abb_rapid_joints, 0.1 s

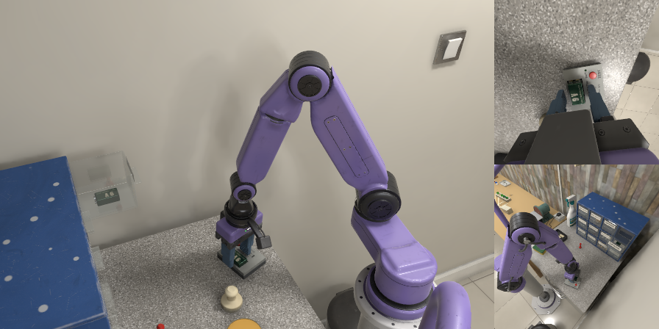R joints 53 -69 27 135 -13 15 53, 352 -40 36, 8 -4 -100, -42 -91 0, 44. Camera 63 661 878, 28 -74 -61, -93 -36 1
MoveAbsJ [52.8,-69.2,26.6,135.1,-12.8,14.8,53.4], vmax, fine, tool0;
g_MoveTo 43.7;

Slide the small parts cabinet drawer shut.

MoveAbsJ [52.4,-68.7,19.7,135.5,-11.3,19.5,50.1], vmax, fine, tool0;
